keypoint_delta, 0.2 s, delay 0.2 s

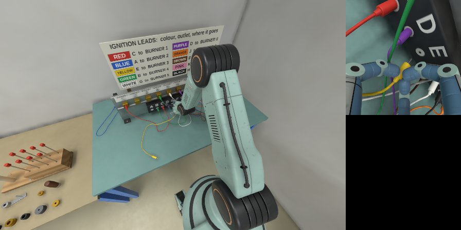R 16 665 600, -25 71 66, 67 -36 65, 7, tips 0 -14 132, 6 4 128, -11 8 132. Base. Camera 1547, 0 78 62, 100 0 0

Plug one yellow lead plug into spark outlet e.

R500501502504496505494502495t500507496i498499500m506495496 B500500500
